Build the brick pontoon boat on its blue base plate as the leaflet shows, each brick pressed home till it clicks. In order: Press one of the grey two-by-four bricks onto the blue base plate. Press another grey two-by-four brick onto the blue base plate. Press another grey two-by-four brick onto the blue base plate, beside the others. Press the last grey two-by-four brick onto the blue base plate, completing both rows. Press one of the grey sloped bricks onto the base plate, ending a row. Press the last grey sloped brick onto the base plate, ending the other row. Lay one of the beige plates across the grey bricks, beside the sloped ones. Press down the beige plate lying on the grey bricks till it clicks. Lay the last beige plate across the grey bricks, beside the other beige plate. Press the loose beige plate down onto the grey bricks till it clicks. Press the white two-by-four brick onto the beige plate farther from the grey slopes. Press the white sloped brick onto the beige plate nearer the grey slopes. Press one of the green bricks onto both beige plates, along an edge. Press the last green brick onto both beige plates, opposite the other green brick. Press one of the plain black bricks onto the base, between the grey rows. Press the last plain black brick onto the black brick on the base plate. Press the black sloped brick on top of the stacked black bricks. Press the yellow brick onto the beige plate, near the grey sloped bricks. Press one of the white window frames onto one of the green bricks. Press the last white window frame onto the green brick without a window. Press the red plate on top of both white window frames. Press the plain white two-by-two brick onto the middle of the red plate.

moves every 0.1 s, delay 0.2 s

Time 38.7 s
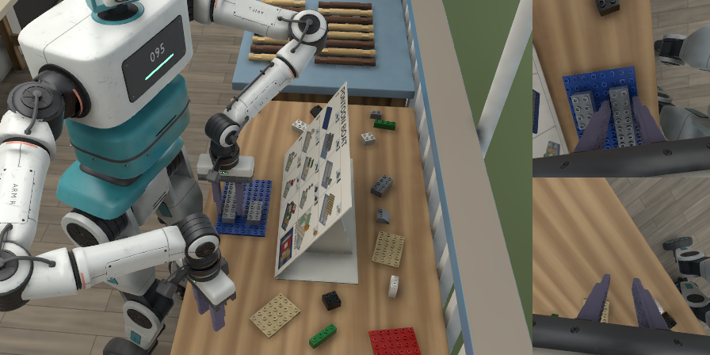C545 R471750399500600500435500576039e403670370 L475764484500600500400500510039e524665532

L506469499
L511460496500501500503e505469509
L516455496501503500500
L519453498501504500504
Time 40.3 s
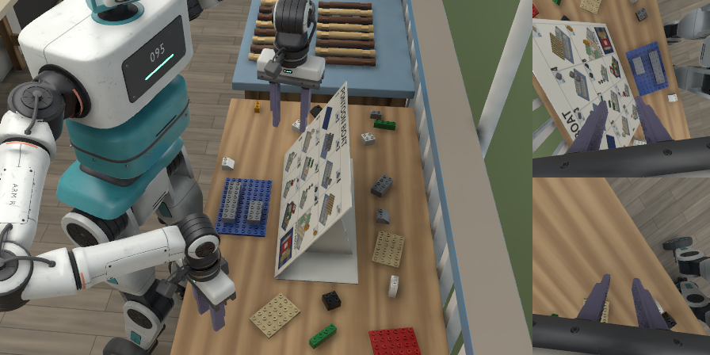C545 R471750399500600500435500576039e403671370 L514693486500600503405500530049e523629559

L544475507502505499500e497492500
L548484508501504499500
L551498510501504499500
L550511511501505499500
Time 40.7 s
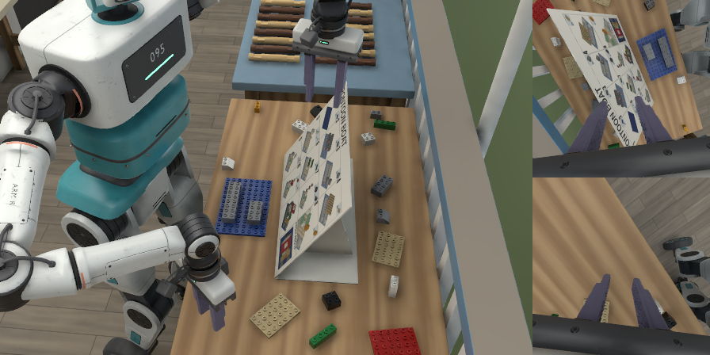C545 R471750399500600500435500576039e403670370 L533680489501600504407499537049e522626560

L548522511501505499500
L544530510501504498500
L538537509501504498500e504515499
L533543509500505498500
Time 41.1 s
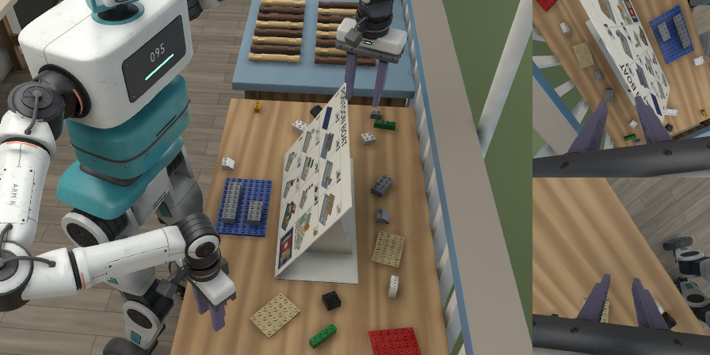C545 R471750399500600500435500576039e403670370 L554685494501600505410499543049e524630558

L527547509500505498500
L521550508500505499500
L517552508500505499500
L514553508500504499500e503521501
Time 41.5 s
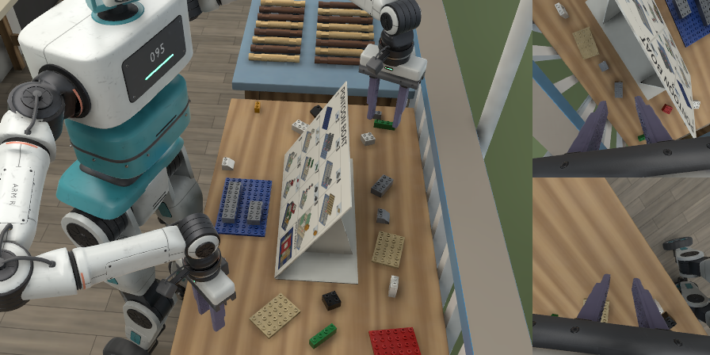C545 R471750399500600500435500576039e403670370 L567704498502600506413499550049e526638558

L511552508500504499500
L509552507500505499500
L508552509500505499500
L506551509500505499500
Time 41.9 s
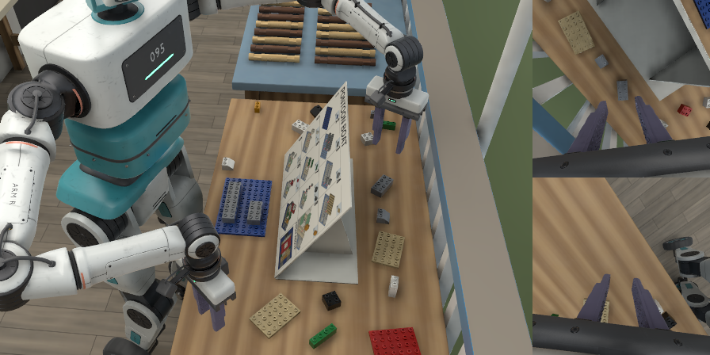C545 R471750399500600500435500576039e403670370 L573727502503600506417499556049e527649558

L505548509
L503543508500502500500e498519498
L501534507499502500500e499513499
L500524505
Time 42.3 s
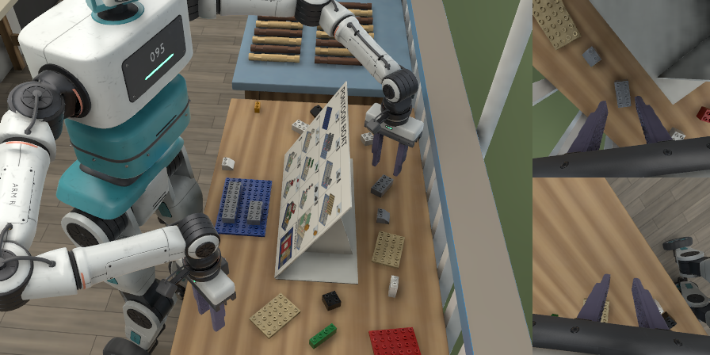C545 R471750399500600500435500576039e403670370 L576749506504600506420499560049e527660557

L500513503
L500504501
hold
hold
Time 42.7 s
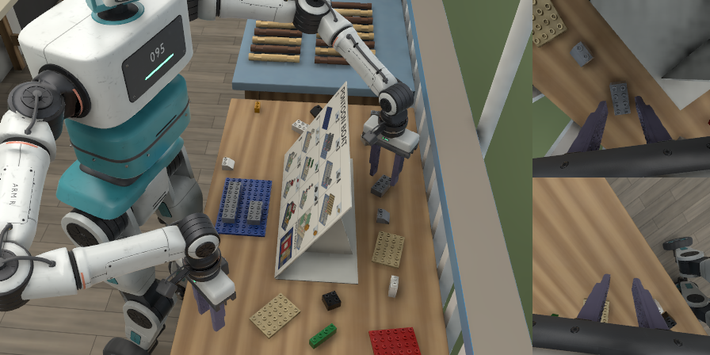C545 R471750399500600500435500576039e403670370 L576759507504600505421500561049e527665557

hold
L501508500
L502515499
L501516499
L500512499
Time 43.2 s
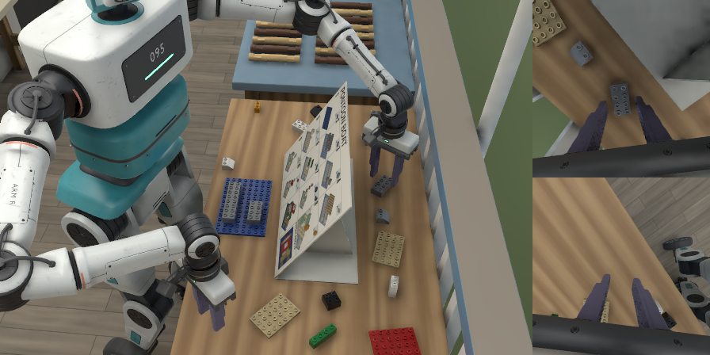C545 R471750399500600500435500576039e403670370 L576761508504600505421500561049e527666557

L500509500
L500505500
L500502500
hold
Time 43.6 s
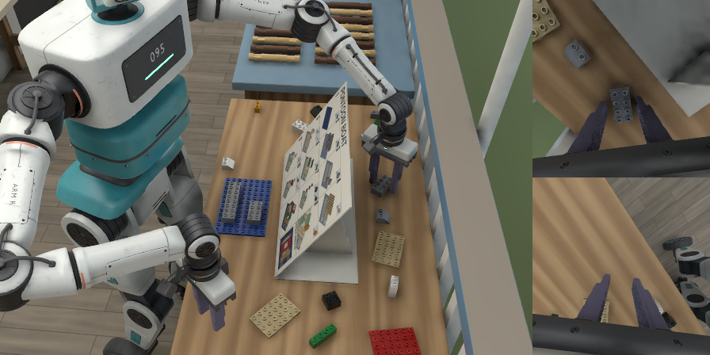C545 R471750399500600500435500576039e403670370 L576766507504600505421500561049e526669554

L500500500501500500460
L500500500501500500460
L500500500500500500460
L500500500500500500460
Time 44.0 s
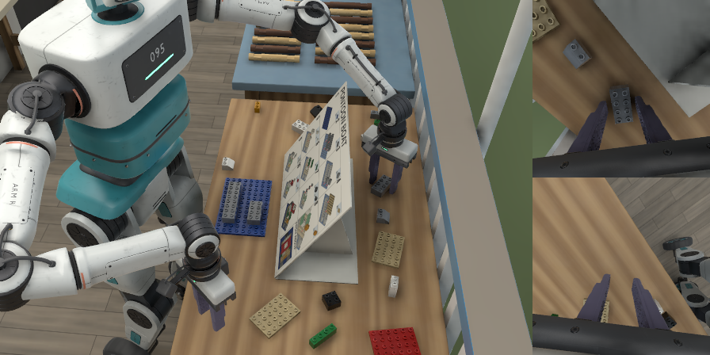C545 R471750399500600500435500576039e403670370 L576766507504600506421500561049e526670554

L500500500
hold
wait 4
L500494500
L500486499
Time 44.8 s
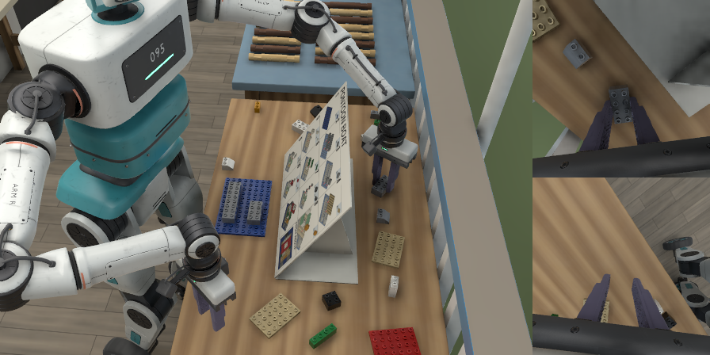C545 R471750399500600500435500576039e403670370 L576766507504600506421500561030e526670554

L499473496
L497461494500499500500
L495453494500497500500e503473508
L494449494500496501500e502470506
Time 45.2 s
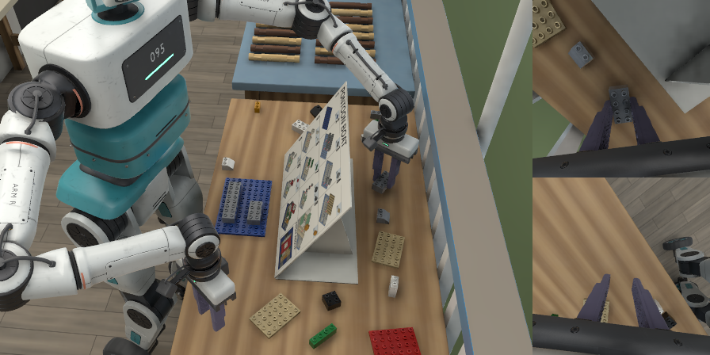C545 R471750399500600500435500576039e403670370 L576760506504600506421500561030e527666555

L493448495500495501500
L493448496500495501500
L493447496500495501500
L493447495500495501500
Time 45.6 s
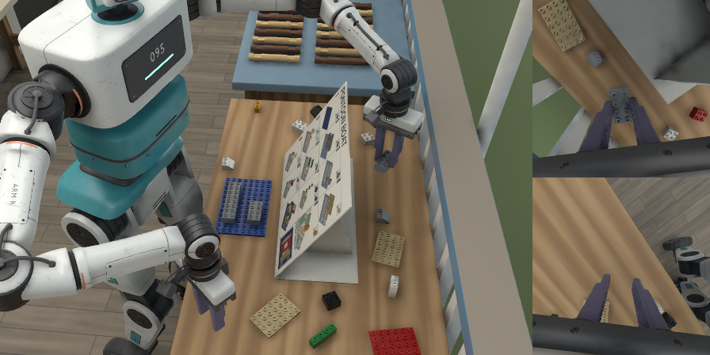C545 R471750399500600500435500576039e403670370 L574737504504600506418500557030e527654559

L491448496501495500500e498476499
L489449496501495500500e497474498
L486450495500495500500e496475499
L482451495500495501500e495477500
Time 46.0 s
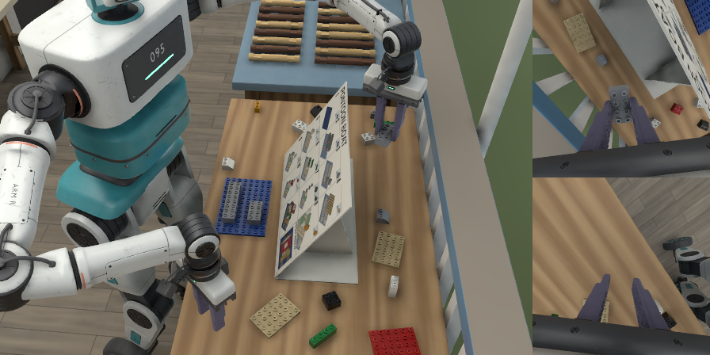C545 R471750399500600500435500576039e403670370 L570714502504600506414500550030e527644561

L475454496500495501500e495480503
L469459497500495501500e494480505
L462467498501495500500
L455477497501495501500
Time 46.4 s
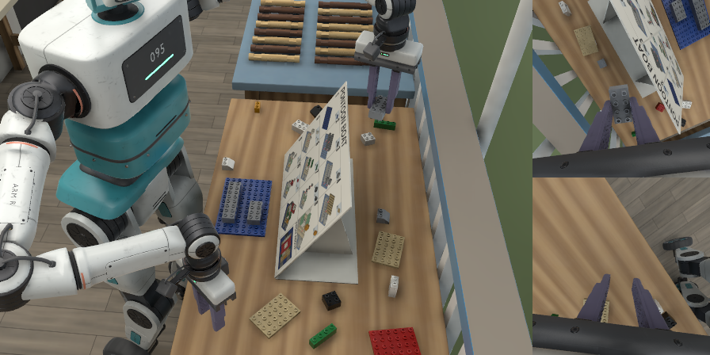C545 R471750399500600500435500576039e403670370 L562692500503600506410500543030e525634562

L451494498500495501500
L451510499500495501500
L455524500500495501500e500504510
L459534499500495502500e501507508
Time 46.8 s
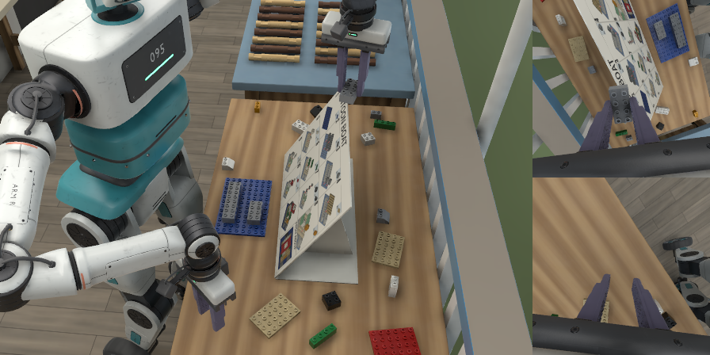C545 R471750399500600500435500576039e403671370 L543682499504600507407501536030e522628566

L463540499500495502500
L465542500500495501500
L466542500499495501500
L466542500499496501500
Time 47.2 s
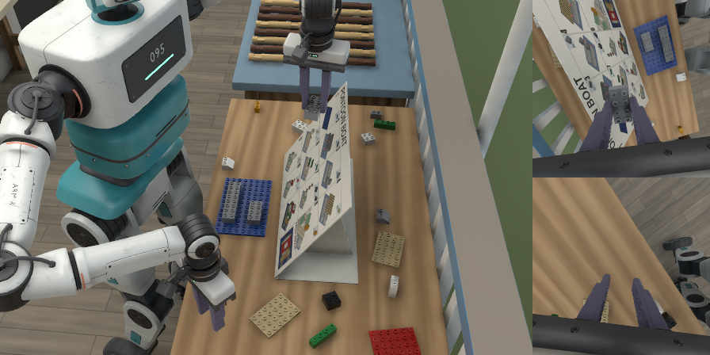C545 R471750399500600500435500576039e403671370 L525695499503600507404500529030e523631569

L467542500500496501500e505513492
L468543500500495500500e505513489
L471544500499495500500e505518488
L474546501499495501500e505523488
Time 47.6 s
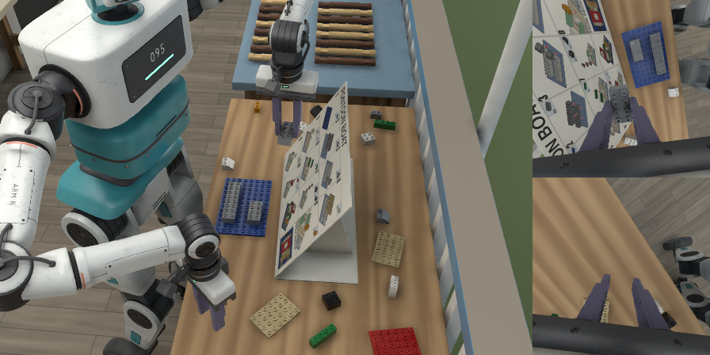C545 R471750399500600500435500576039e403670370 L510714499502600507403500522030e525638567

L478547501500495501500e505525487
L483548501500495500500e503527485
L487546501499496500500e502527488
Re500500500 L491542500499498500500e500525491
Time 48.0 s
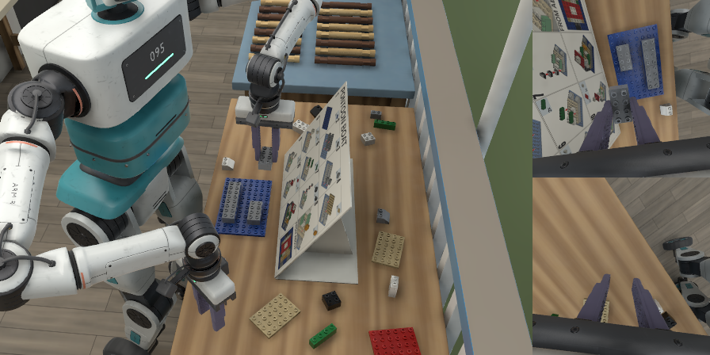C545 R471750399500600500435500576039e403670370 L498735499501600507401500514030e527647560

L495534500499499500500
L498525500500499500500
L499513500
L500504500
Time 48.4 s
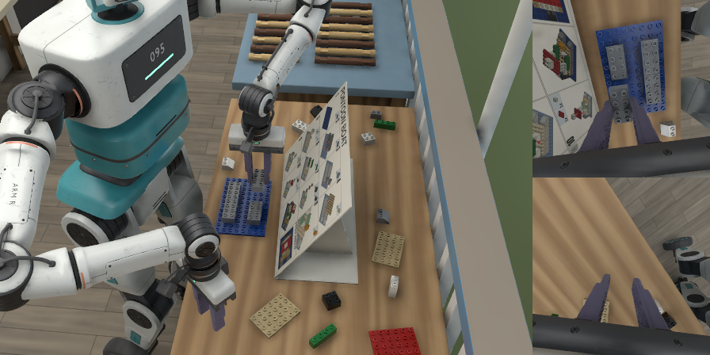C545 R471750399500600500435500576039e403670370 L494753499500600507401500510030e527658556

hold
hold
L500509501
L499517502
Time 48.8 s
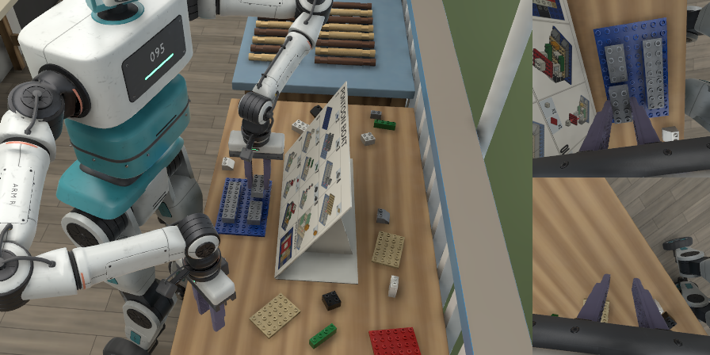C545 R471750399500600500435500576039e403670370 L494757499500600507400500510030e527661555

L499514500
L500507498
L500505498
L500506499
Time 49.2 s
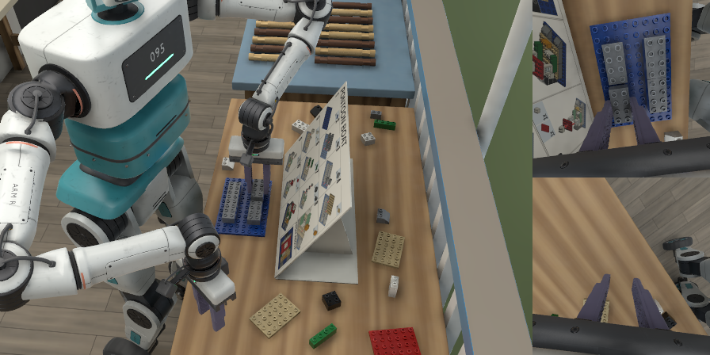C545 R471750399500600500435500576039e403670370 L493762500500600507400500510030e527664554

L500510500
L500515501
L500517501
L500516501
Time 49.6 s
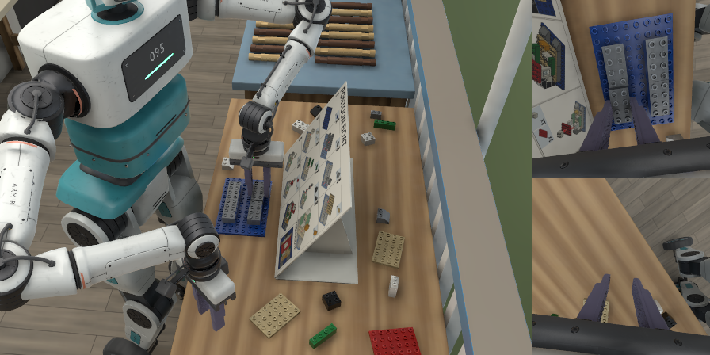C545 R471750399500600500435500576039e403670370 L493763499500600507400500510030e527665554

L500510501
L500504500
L500503500
hold
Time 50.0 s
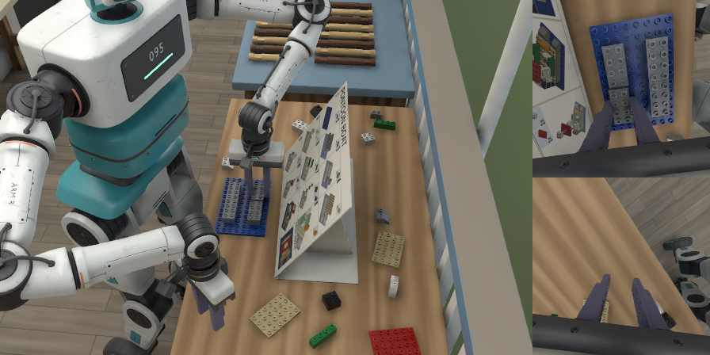C545 R471750399500600500435500576039e403670370 L493764499501600507400500510030e527665554

hold
hold
L500499500
L500496500
L500496500
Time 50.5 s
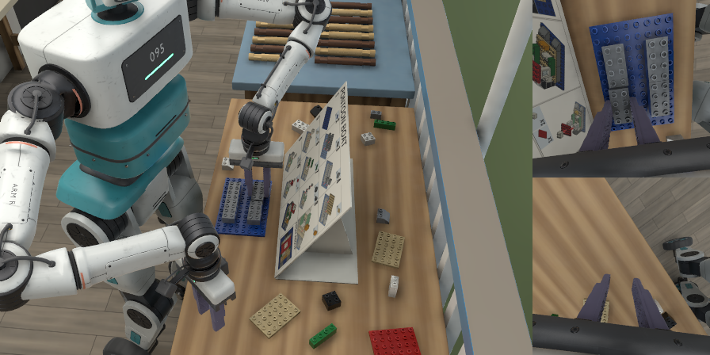C545 R471750399500600500435500576039e403670370 L493764499501600507400500510030e527665554

L500499500e501495498
L500503500e500499497
L499506500e500503500
L500511500e499507499
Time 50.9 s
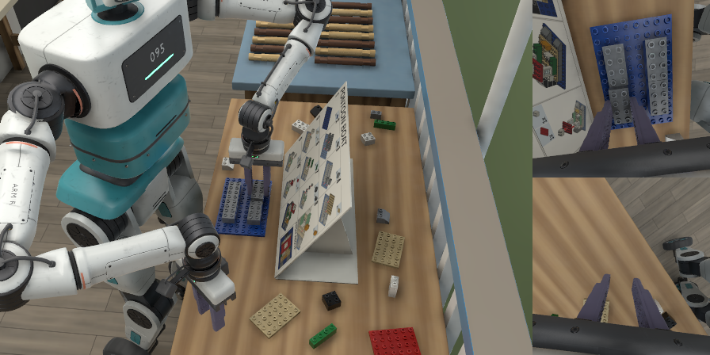C545 R471750399500600500435500576039e403671370 L493763499501600507400500510030e527664554

L500516501e499508498
L500518501e499509499
L500517501
L500511501
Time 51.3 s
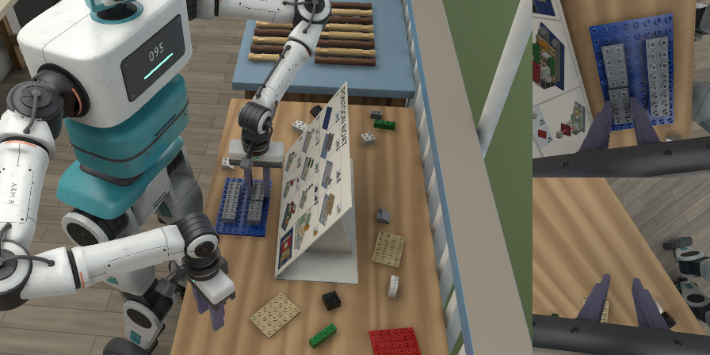C545 R471750399501600500435500576039e403670370 L493764499501600507400500510030e527664553

L500505501
L500504500
hold
hold
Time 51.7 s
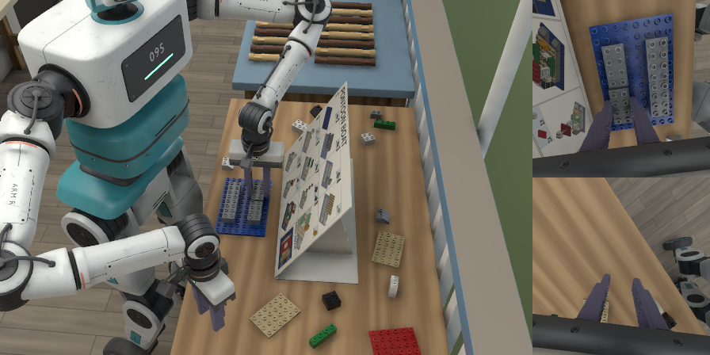C545 R471750399500600500435500576039e403671370 L493764499500600507400500510030e527664553

hold
L500500500
L500496500
L500496500
L500499500
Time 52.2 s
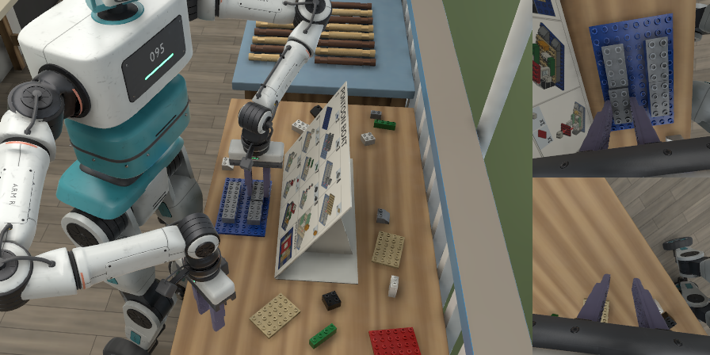C545 R471750399500600500435500576039e403670370 L493764499500600507400500510030e527664553

L500503500
L500506500
L500511500
L500516501
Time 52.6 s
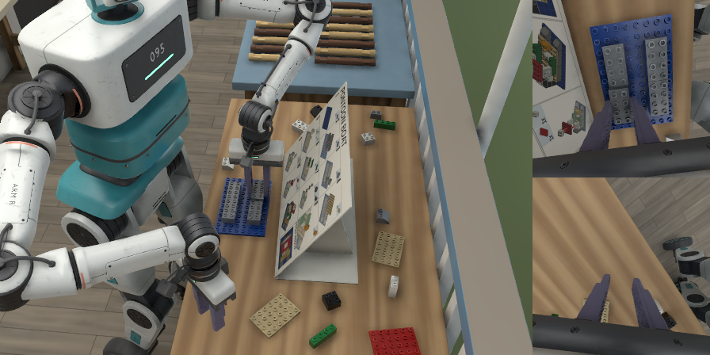C545 R471750399500600500435500576039e403670370 L493763499500600507400500510030e527664553

L500518501
L500517501
L500511501
L500505500
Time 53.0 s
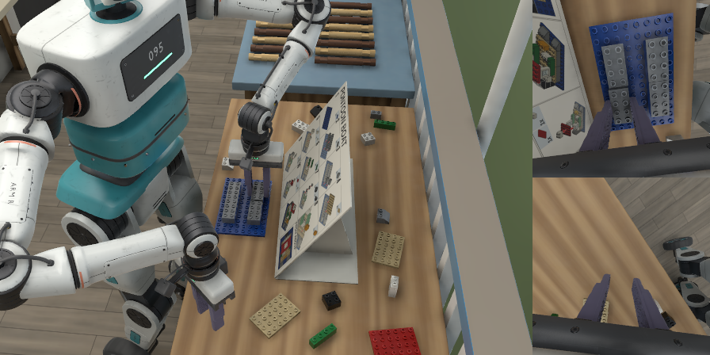C545 R471750399501600500435500576039e403670370 L493764499501600507400500510030e527665553

L500504500
hold
hold
hold
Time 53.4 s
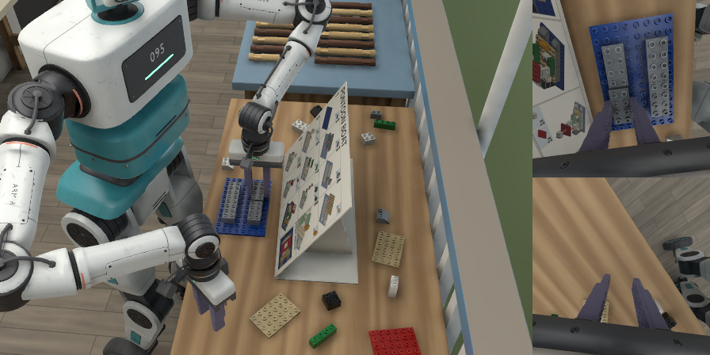C545 R471750399500600500435500576039e403671370 L493764499501600507400500510030e527665553

L500500500
L500496500
hold
L500499500
L500503500
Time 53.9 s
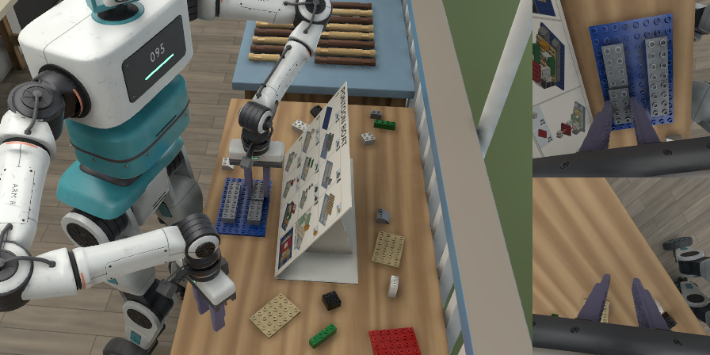C545 R471750399500600500435500576039e403670370 L493763499500600507400500510030e527665554

L500506500
L500512500
L500516500
L500518501
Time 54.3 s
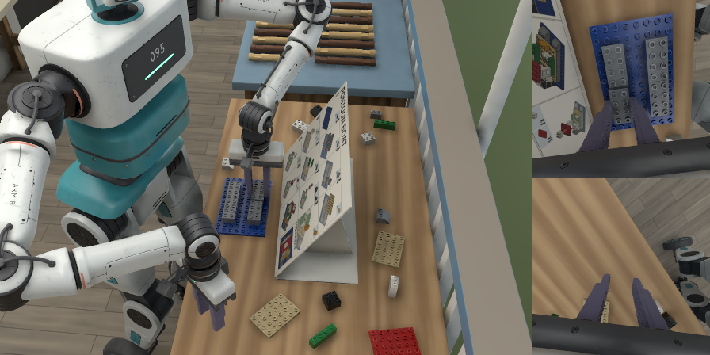C545 R471750399500600500435500576039e403670370 L493764499500600507400500510030e527665554

L500517501
L500511501e500503499
L500505500
L500504500
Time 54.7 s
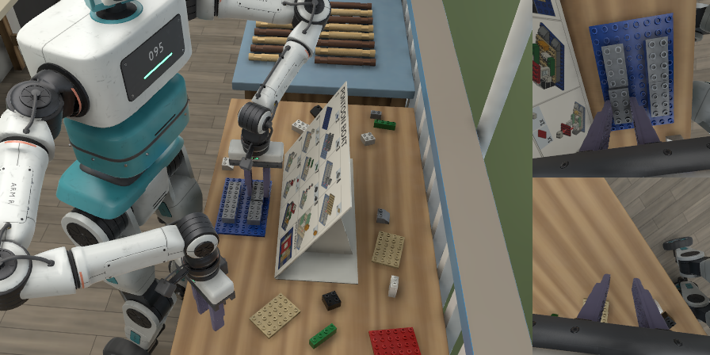C545 R471750399501600500435500576039e403670370 L493764499501600507400500510030e527665554

hold
hold
hold
L500500500
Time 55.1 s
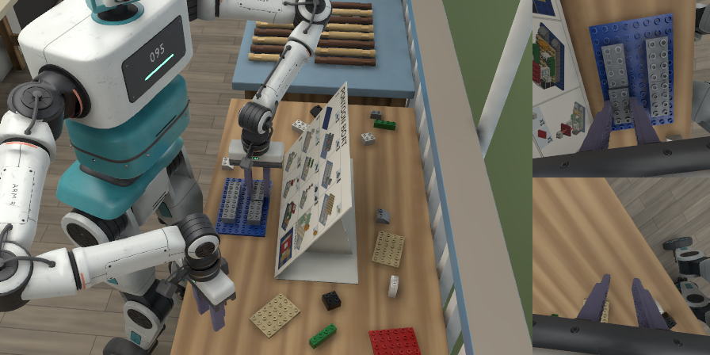C545 R471750399500600500435500576039e403671370 L493764499501600507400500510030e527665553

L500496500
hold
hold
L500503500
L500506500
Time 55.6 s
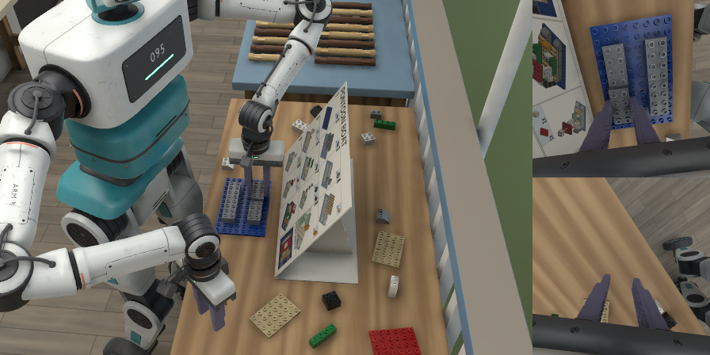C545 R471750399500600500435500576039e403671370 L493763499500600507400500510030e527664554

L500512500
L500516500
L500518500
L500517501
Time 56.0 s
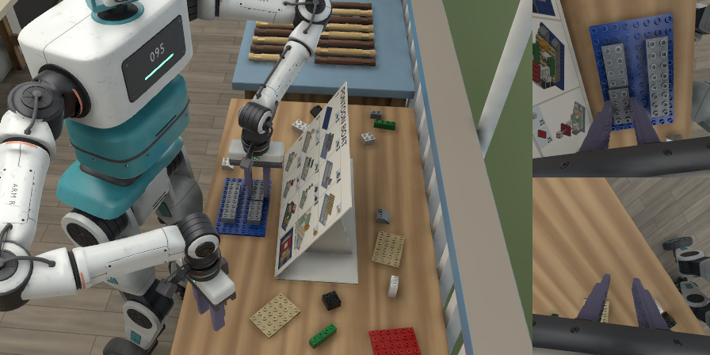C545 R471750399500600500435500576039e403670370 L493764499501600507400500510030e527665553

L500511500
L500505500
L500504500
hold
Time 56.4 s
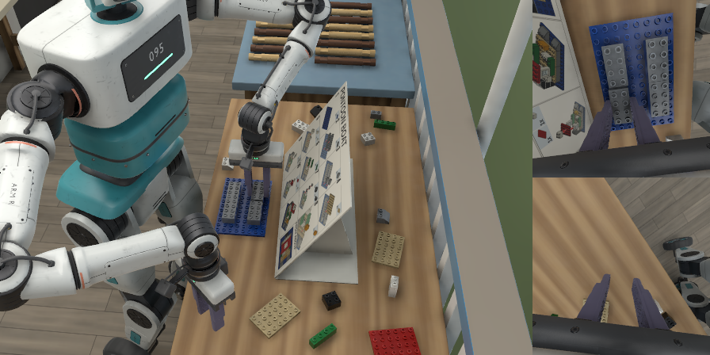C545 R471750399500600500435500576039e403671370 L493764499501600507400500510030e527665553

hold
hold
L500500500
L500496500
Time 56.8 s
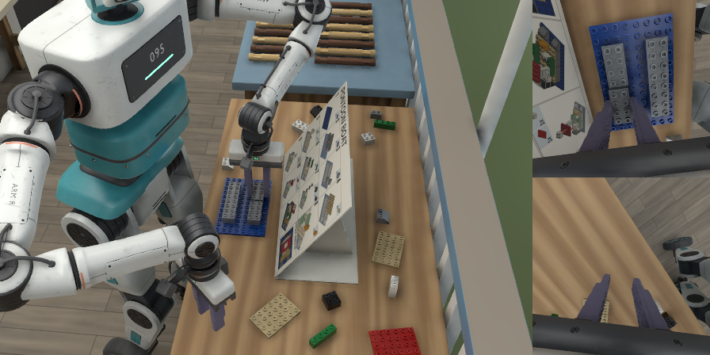C545 R471750399500600500435500576039e403671370 L493764499501600507400500510030e527665553

L499496499
L499499499
L499503499
L500506500
